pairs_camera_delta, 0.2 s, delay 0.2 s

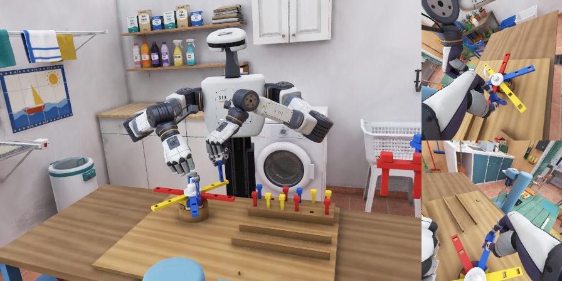R -46 108 1016, 41 86 31, 17 27 -95, 5, tips 15 34 124, 15 61 125, 7 45 63, -10 43 56, -22 41 51. L 29 71 1128, 8 96 28, 91 -18 37, 6, tips 15 -32 124, 15 -61 125, 7 -45 63, -10 -42 56, -22 -42 51. Base. Camera 570, -8 -96 -28

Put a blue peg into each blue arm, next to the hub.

R: position x=-12 y=+10 z=-4 rotation rx=+0.2 ry=+3.3 rz=+1.4 grip=-5 thumb thumb_x=+1 thumb_y=+14 thumb_z=-5 index index_x=+2 index_y=-13 index_z=-5 middle middle_x=+0 middle_y=-1 middle_z=+1 ring ring_x=+0 ring_y=-1 ring_z=+0 little little_x=+0 little_y=+0 little_z=+1 | L: position x=-96 y=-5 z=+43 rotation rx=+1.4 ry=+15.1 rz=+4.6 grip=-6 thumb thumb_x=+2 thumb_y=-14 thumb_z=-4 index index_x=+2 index_y=+13 index_z=-5 middle middle_x=+0 middle_y=+0 middle_z=+0 ring ring_x=+0 ring_y=+0 ring_z=+0 little little_x=+1 little_y=+0 little_z=+1 | base forward=+0 left=+0 turn_left=+0.0
